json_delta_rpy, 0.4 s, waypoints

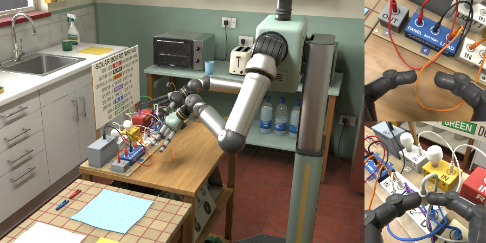R 644 -87 156, 64 64 -43, 69 -72 -5, 5, tips 0 -14 130, 23 88 141, 0 9 131, -23 88 141. L 535 184 144, 68 10 -73, 28 -95 14, 20, tips 0 20 129, 23 -100 131, 0 -18 131, -23 -102 129. Base. Camera -149 1865 947, 30 -88 -37, -95 -32 1

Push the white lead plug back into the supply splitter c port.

{"right": {"position": {"x": -6.2, "y": -32.1, "z": 5.6}, "rotation": {"roll": 0.0, "pitch": -1.4, "yaw": -1.6}, "grip": 0.00, "thumb": {"thumb_x": 0.0, "thumb_y": 8.0, "thumb_z": -5.0}, "index": {"index_x": 0.0, "index_y": 0.2, "index_z": -0.2}, "middle": {"middle_x": 0.0, "middle_y": -11.1, "middle_z": -7.1}, "ring": {"ring_x": 0.0, "ring_y": 0.5, "ring_z": -0.4}}, "left": {"position": {"x": 25.7, "y": -94.5, "z": -9.3}, "rotation": {"roll": 1.4, "pitch": 4.6, "yaw": -0.8}, "thumb": {"thumb_x": 0.0, "thumb_y": 0.1, "thumb_z": -0.1}, "index": {"index_x": 0.0, "index_y": -2.9, "index_z": -2.9}, "middle": {"middle_x": 0.0, "middle_y": -0.1, "middle_z": 0.1}, "ring": {"ring_x": 0.0, "ring_y": -0.1, "ring_z": -0.1}}, "base": {"forward": 0.0, "left": -0.1, "turn_left": 0.0}}
